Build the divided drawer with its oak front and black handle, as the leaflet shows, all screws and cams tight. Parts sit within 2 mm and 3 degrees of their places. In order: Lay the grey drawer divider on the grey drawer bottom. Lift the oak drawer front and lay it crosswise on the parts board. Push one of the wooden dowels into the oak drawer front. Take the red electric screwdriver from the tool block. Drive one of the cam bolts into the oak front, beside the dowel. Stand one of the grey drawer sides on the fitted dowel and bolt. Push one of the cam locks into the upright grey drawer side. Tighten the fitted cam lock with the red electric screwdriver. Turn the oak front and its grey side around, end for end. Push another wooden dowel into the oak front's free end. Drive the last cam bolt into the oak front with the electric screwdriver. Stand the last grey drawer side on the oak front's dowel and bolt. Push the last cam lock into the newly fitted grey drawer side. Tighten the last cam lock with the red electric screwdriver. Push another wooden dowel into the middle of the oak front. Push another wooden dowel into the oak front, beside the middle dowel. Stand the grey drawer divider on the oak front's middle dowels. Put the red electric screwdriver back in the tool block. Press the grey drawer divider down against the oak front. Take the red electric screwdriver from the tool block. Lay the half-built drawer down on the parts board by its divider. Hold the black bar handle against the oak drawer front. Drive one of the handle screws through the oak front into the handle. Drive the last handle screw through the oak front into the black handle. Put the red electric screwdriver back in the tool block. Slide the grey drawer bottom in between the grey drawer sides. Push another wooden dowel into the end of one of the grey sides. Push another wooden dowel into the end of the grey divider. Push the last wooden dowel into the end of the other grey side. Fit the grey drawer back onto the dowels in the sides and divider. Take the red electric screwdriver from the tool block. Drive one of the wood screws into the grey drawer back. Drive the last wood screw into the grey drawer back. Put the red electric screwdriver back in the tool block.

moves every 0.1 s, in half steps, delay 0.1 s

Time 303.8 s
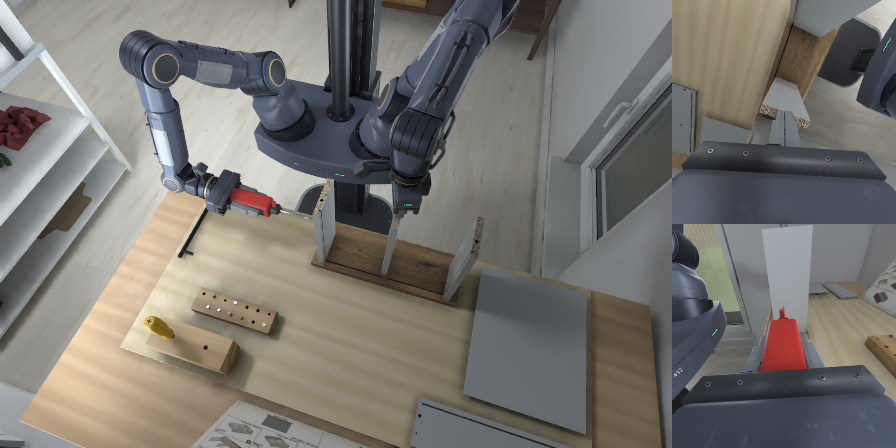C559 R451718390594517471471498404042e406632423 L533681360500600499503501600000e569604428

L503470503495508488500
L506482502490516478500
L507494504488522471500
L507496504487522470500
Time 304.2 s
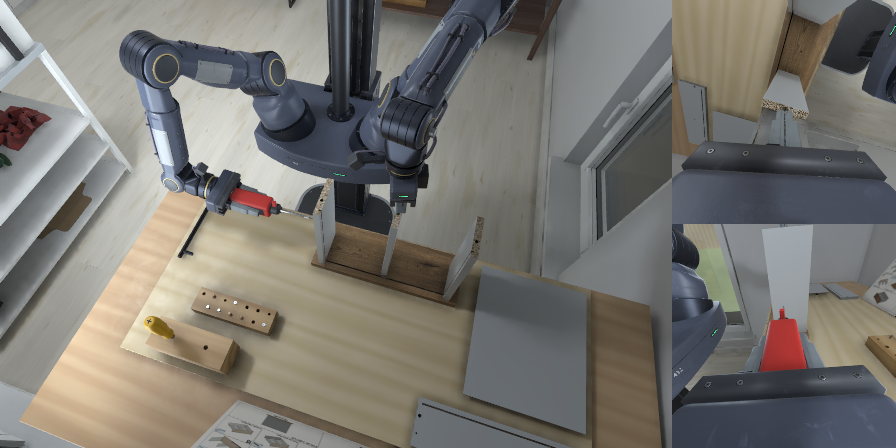C559 R451718390594517471471498404042e406632423 L534676360510599493511506599000e569604429

L506496502487522470500
L506496502487522470500
L506496502487522470500
L504496501487522470500
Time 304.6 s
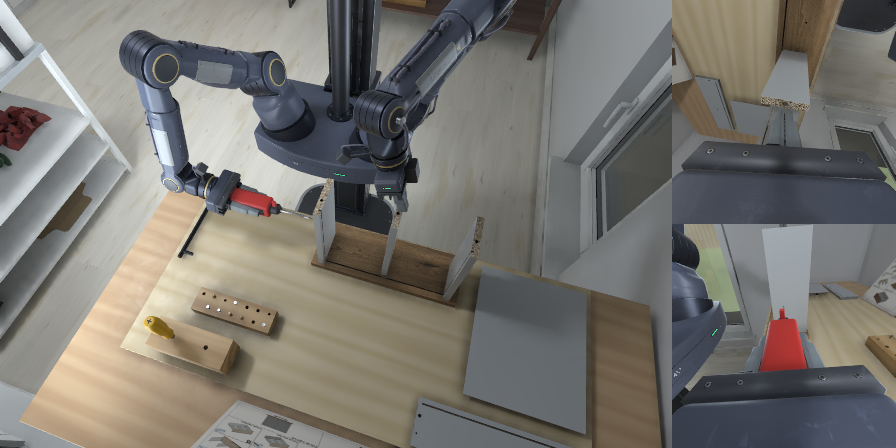C559 R451718390594517471471498404042e406632423 L535676360529594481529511595000e569604429

L503498503488522468500
L501498501487522470500
L501498501487522470500
L500496503487520470500
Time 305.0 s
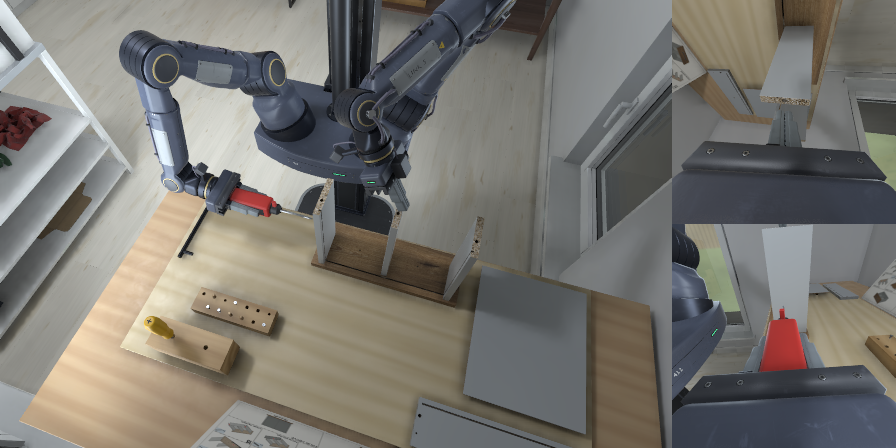C559 R451718390594517471471498404042e406632423 L535675360545583466546512588000e567604428

L499496501488520471500
L499498501488522468500
L499498501490520469500
L496498502487520470500
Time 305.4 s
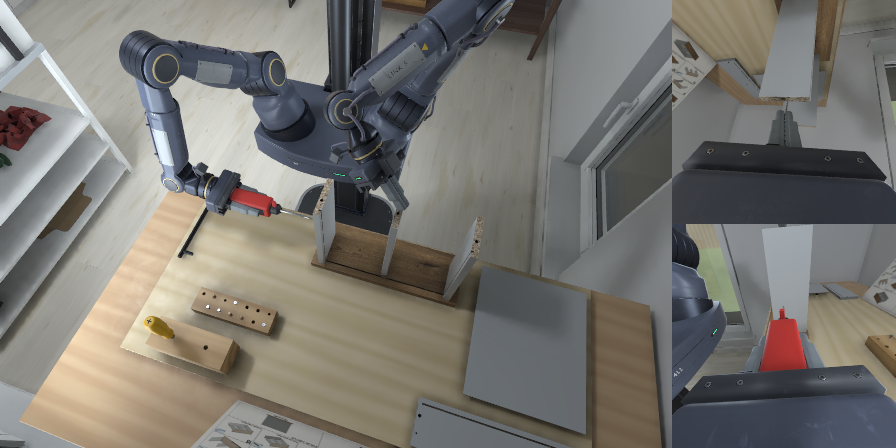C559 R451718390594517471471498404042e406632423 L535675360555568451561507579000e565604425

L497498500487520472500
L496500502489518474500
L499508501495512482500
L500520503498506490500
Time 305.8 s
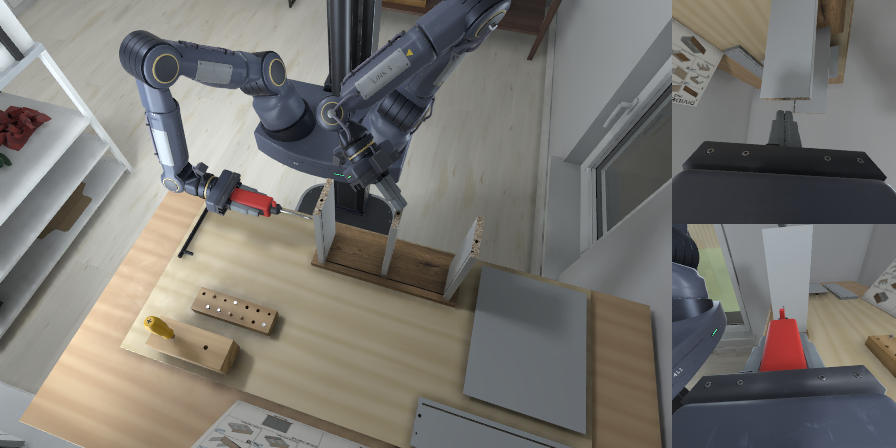C559 R451718390594517471471498404042e406632423 L534675360559552438572501570000e562604422

L503518503
hold
hold
L501504501
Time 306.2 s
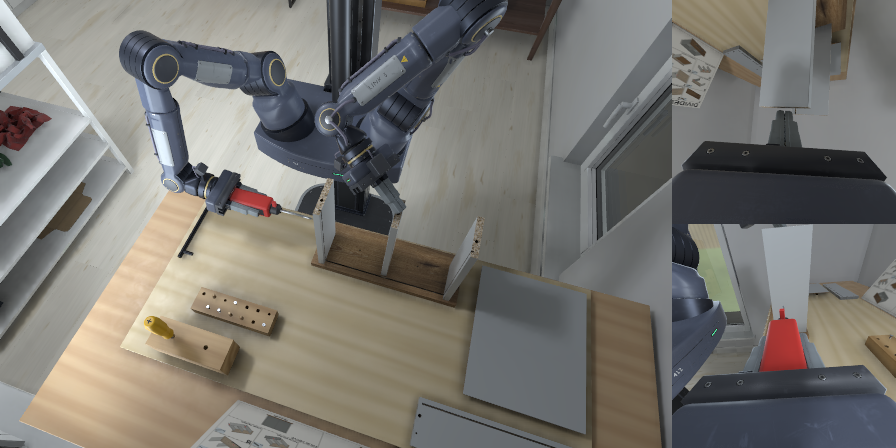C559 R451718390594517471471498404042e406632423 L534678360559550437573499569000e560604419

L501508501
L501508501501500501500
L501508501
L503510500502500504500
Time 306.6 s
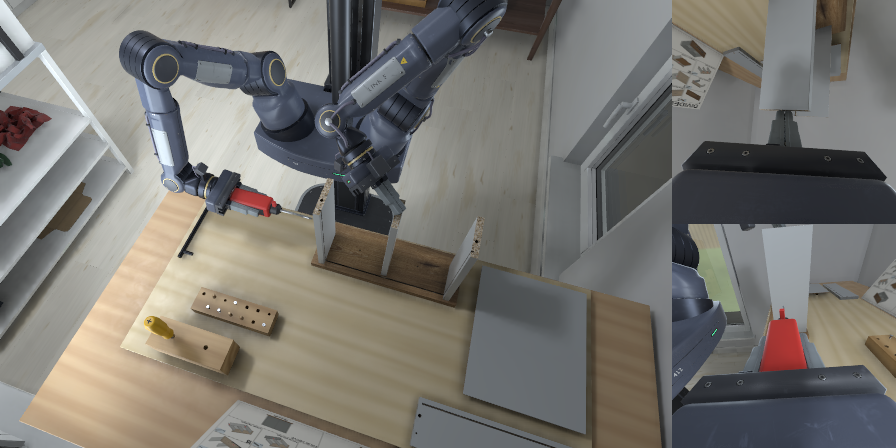C559 R451718390594517471471498404042e406632423 L534679360559551437573500569000e560604418

L504512501
L504514501
hold
hold
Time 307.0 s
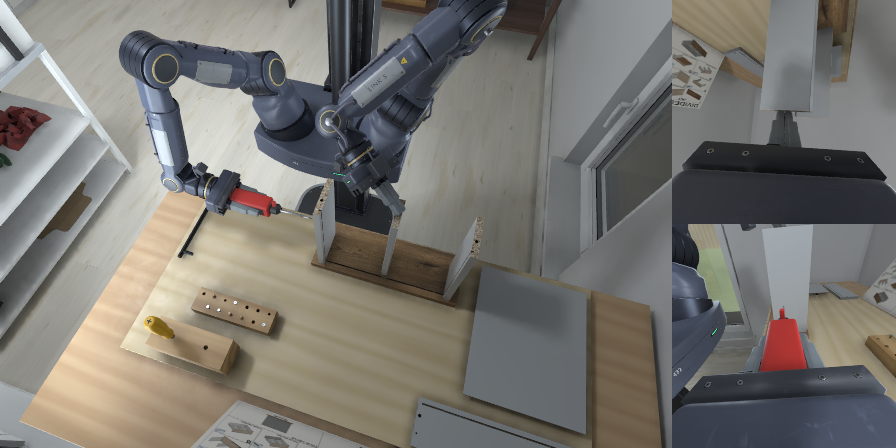C559 R451718390594517471471498404042e406632422 L534679359559551437573501569000e560604418

L504516501
R501498501 L504520501504500504500
L507522501506500505500
L507526501507500507500
hold
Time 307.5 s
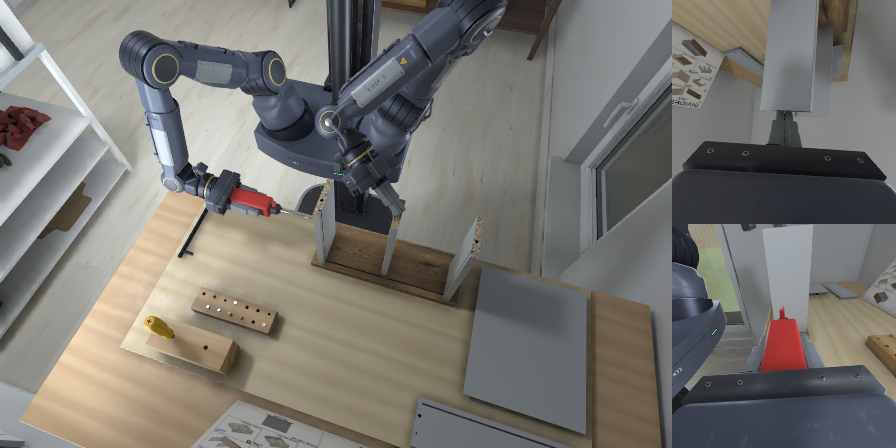C559 R451718390594517471471498404042e406632422 L534679359559551437573501569000e560605418

hold
L507528501
hold
L507530501509500505500
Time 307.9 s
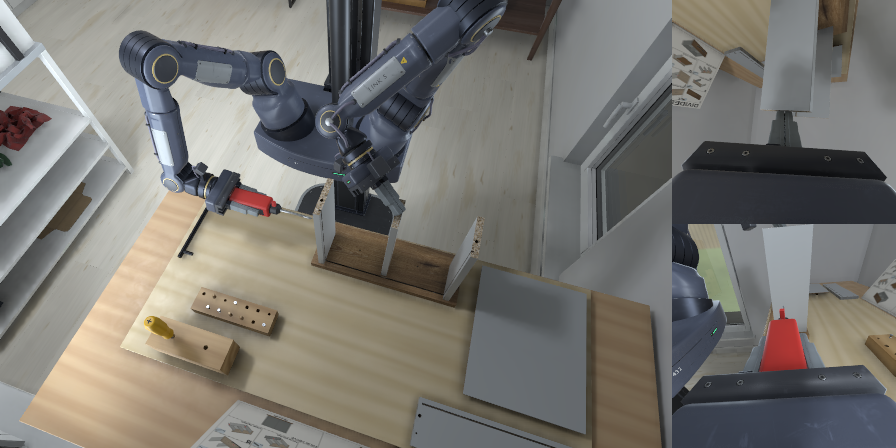C559 R451718390594517471471498404042e406632422 L534679359559551437573501569000e560605418

hold
L508532500
hold
hold
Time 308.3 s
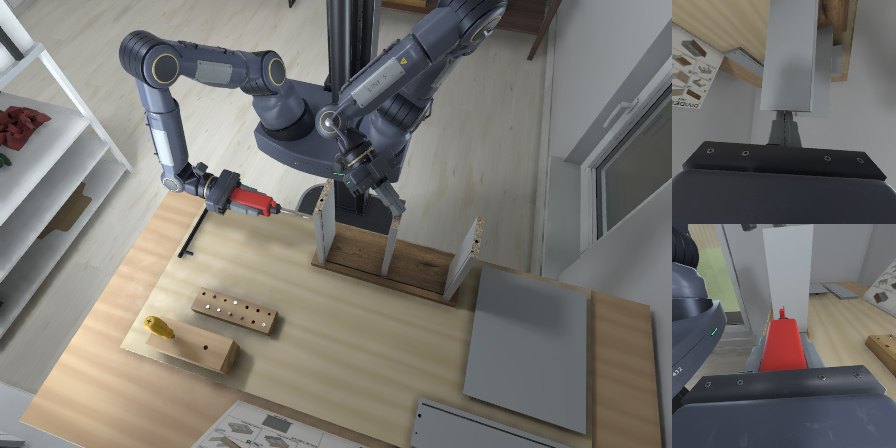C559 R451718390594517471471498404042e406632422 L534679359559551437573500568000e560605418

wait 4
L507532501
hold
hold
hold
L507534501
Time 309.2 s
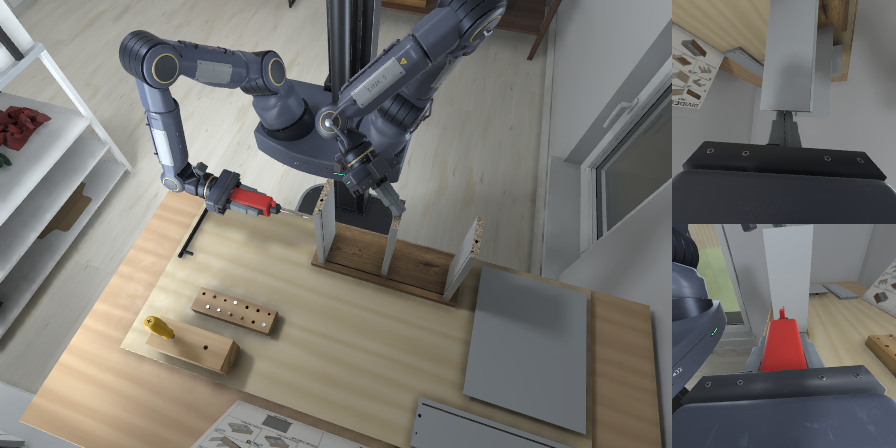C559 R451718390594517471471498404042e406632422 L534679359559550437573500569000e560605418

L507534501509500508500
hold
L508536500
hold
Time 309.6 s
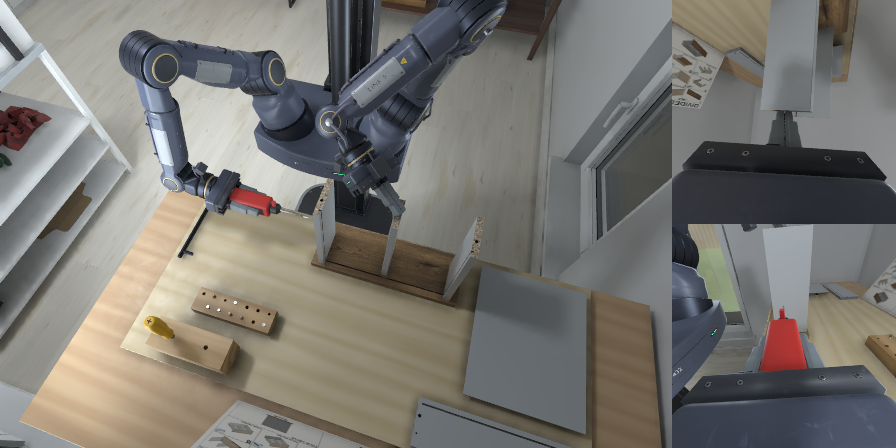C559 R451718390594517471471498404042e406632422 L534679359559551437573501568000e560605418

hold
L503500500500500500500
hold
hold
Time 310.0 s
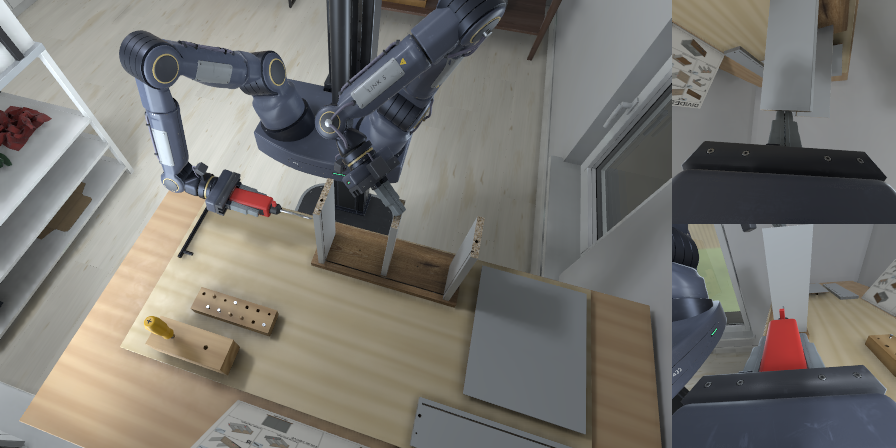C559 R451718390594517471471498404042e406632422 L534679359559549436573500568000e559605418

hold
hold
L503506503503500503500
L503510503503500503500
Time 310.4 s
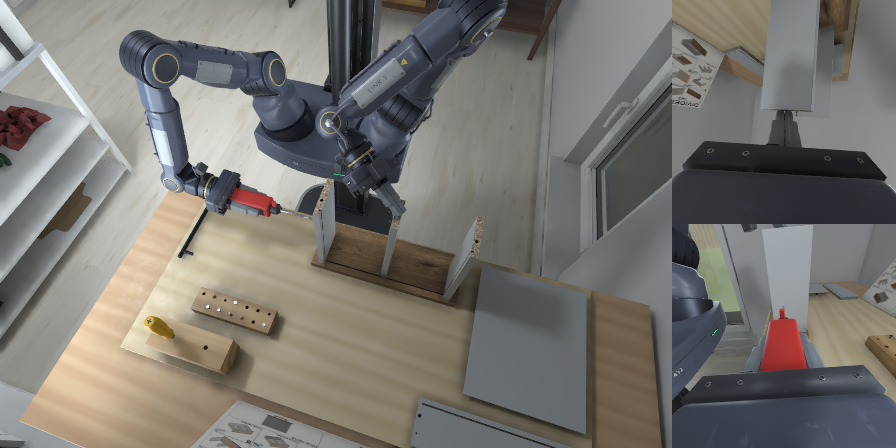C559 R451718390594517471471498404042e406632423 L534679359559550437573500568000e560605418

L503514503504500504500
L503520503504500504500
L504524501506500505500
L506528502
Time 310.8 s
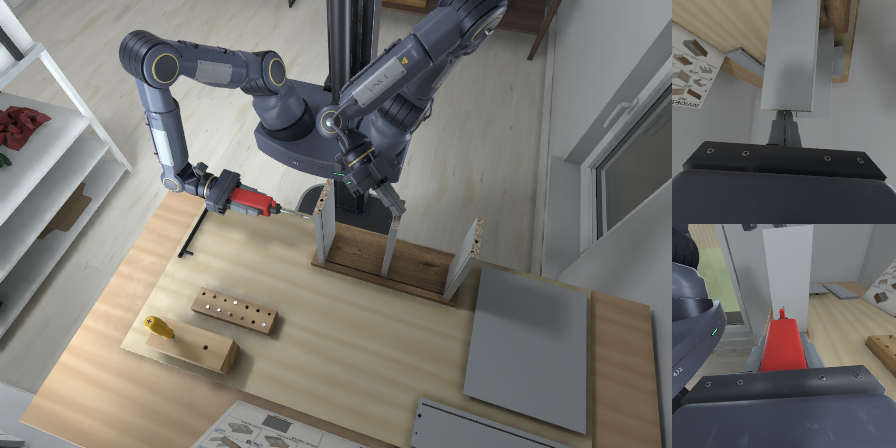C559 R451718390594517471471498404042e406632423 L534679359558551437573501568000e560604419

L507532504509498505500
L507534504512498505500
L509536502
hold
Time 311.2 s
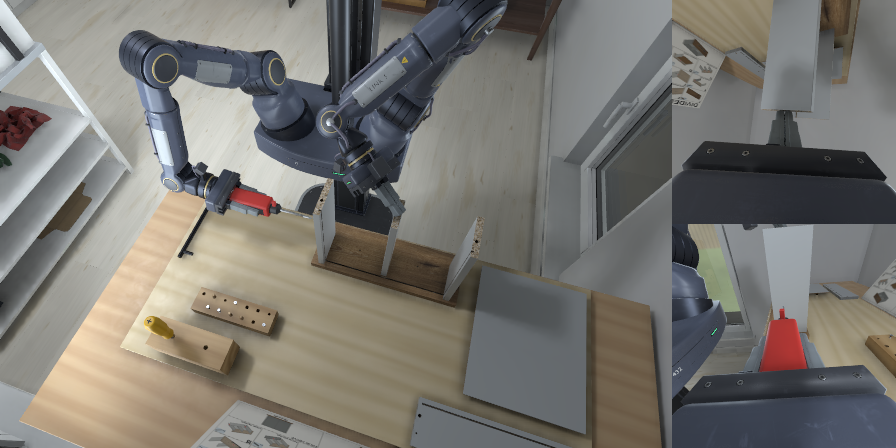C559 R451718390594517471471498404042e406632422 L534679359558552437572502569000e560604418

hold
L504500498500500500500
hold
hold
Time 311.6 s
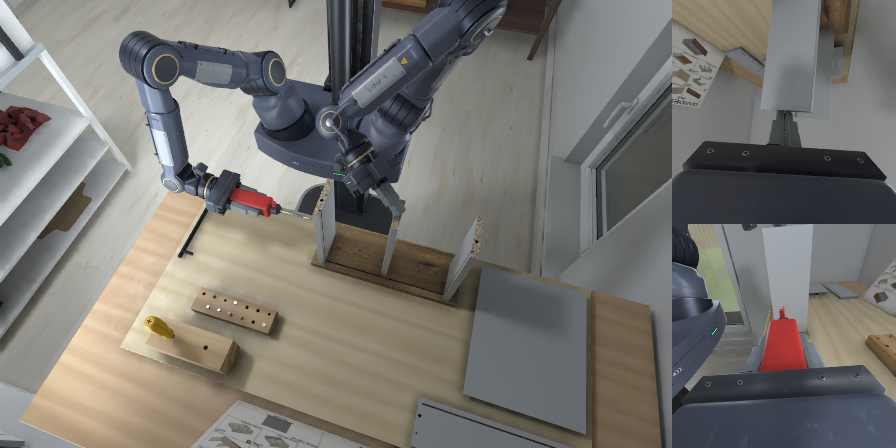C559 R451718390594517471471498404042e406632422 L534679359559550436573502569000e560605418

L502502504
hold
hold
hold
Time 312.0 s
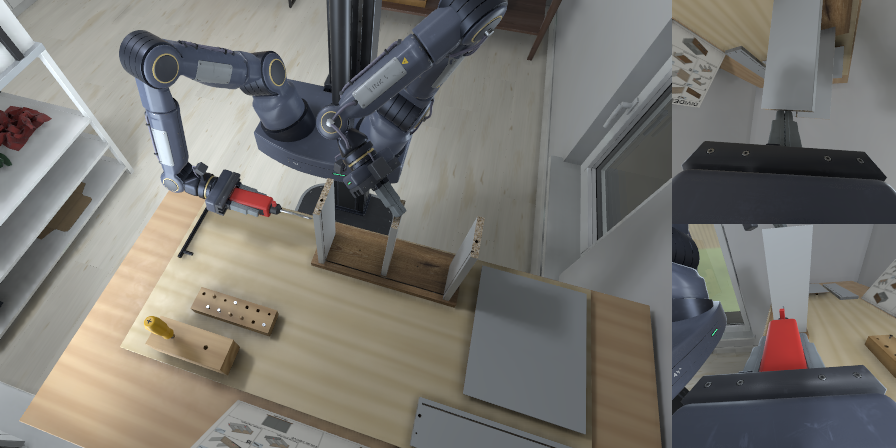C559 R451718390594517471471498404042e406632423 L534679358558551437572502569000e560605419

hold
hold
hold
hold
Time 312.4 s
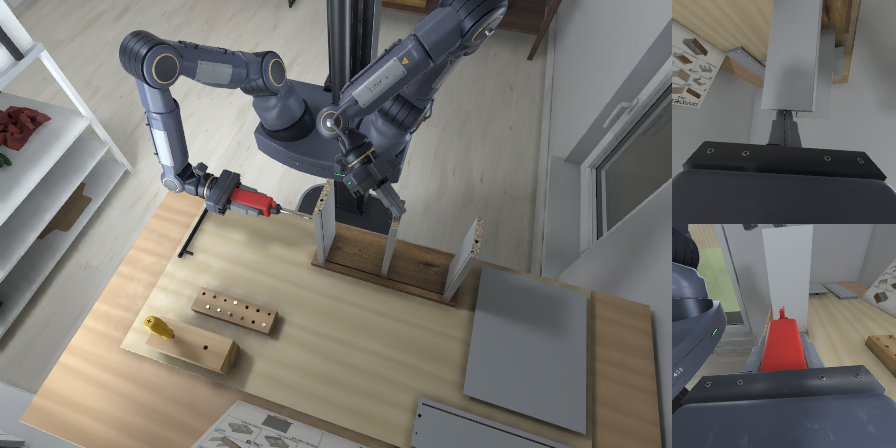C559 R451718390594517471471498404042e406632423 L534679358558551437572502569000e560604419

hold
hold
hold
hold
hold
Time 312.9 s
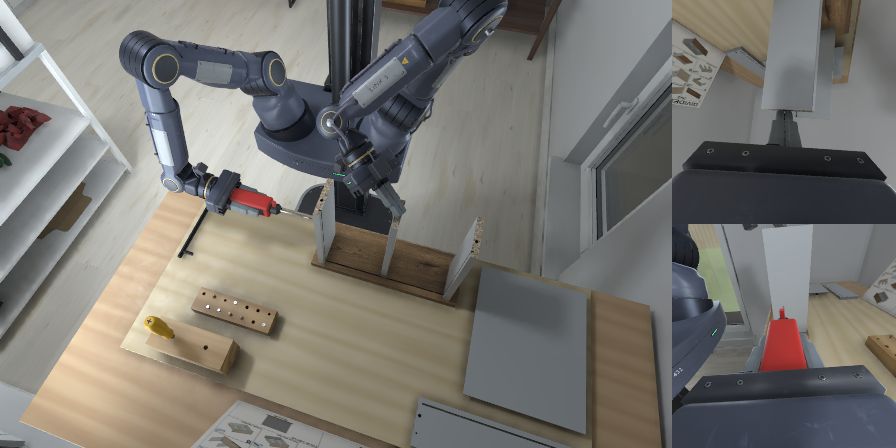C559 R451718390594517471471498404042e406632423 L534679358558551437572502569000e560604419

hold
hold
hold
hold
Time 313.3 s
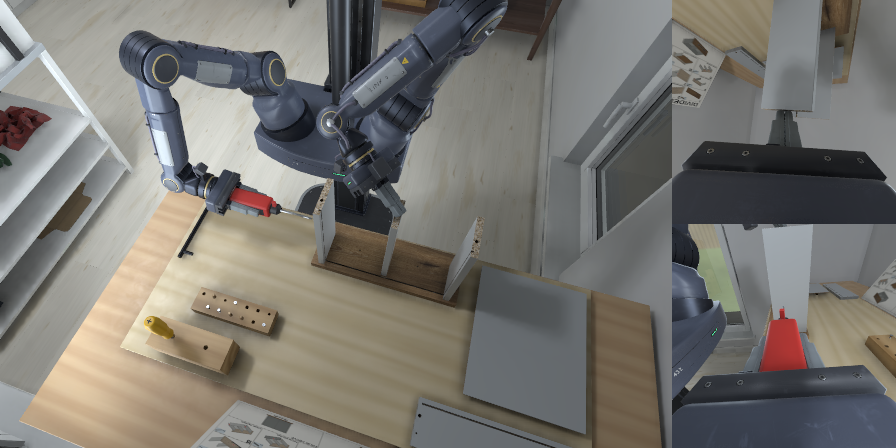C559 R451718390594517471471498404042e406632423 L534679358558551437572502569000e560604419

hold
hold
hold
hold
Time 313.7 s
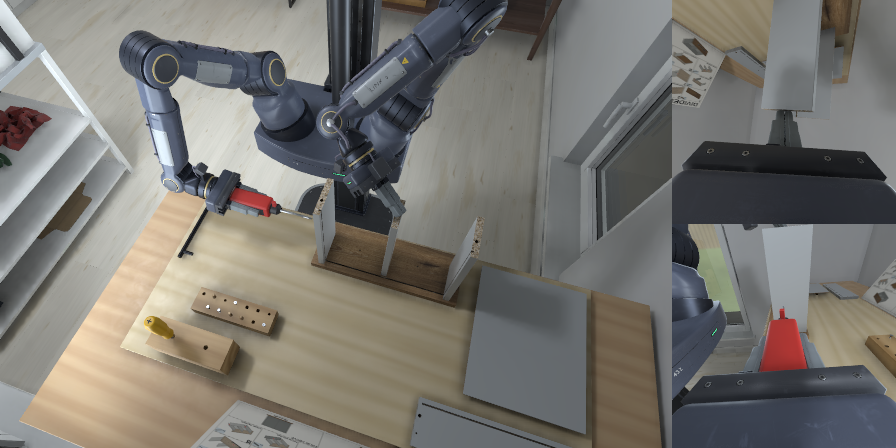C559 R451718390594517471471498404042e406632423 L534679359558551437572502569000e560604419

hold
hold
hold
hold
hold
